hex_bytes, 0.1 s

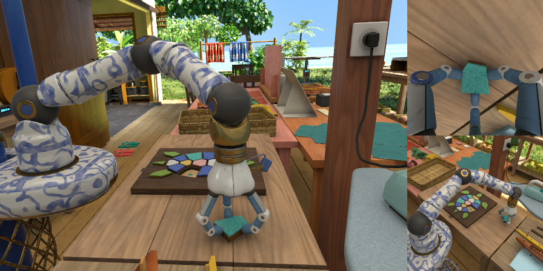R 40 340 487, -1 100 0, 4 0 -100, 46, tips 0 -32 134, 27 15 133, -26 15 132. Base. Camera 348, -1 28 96, 100 4 0

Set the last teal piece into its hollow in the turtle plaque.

800800800800800800C80800800800800800800800800800800800800
